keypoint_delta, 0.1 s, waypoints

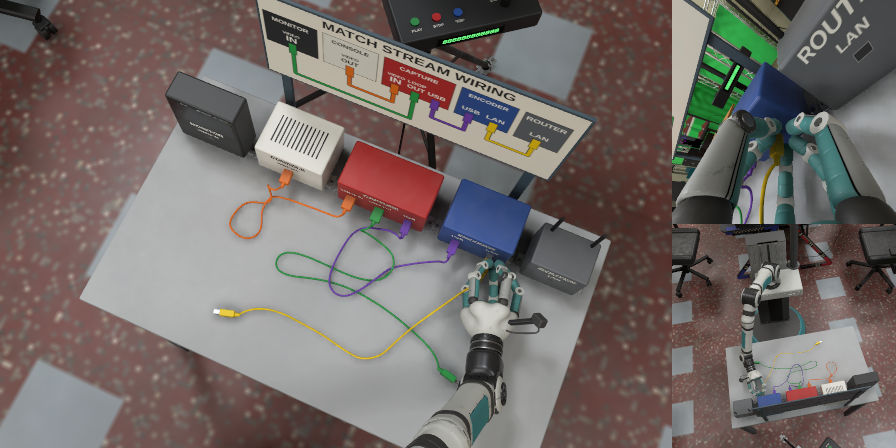R 305 1356 329, 19 24 95, -35 92 -16, 19, tips 0 -18 144, 17 -5 144, 7 13 144, -9 17 145, -15 -9 145. Base. Camera 1403, 0 95 30, 100 0 0

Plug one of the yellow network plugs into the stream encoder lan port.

R499499500496510499504490502t500506497i492503495m495493495r504489494l509507494 B500500500
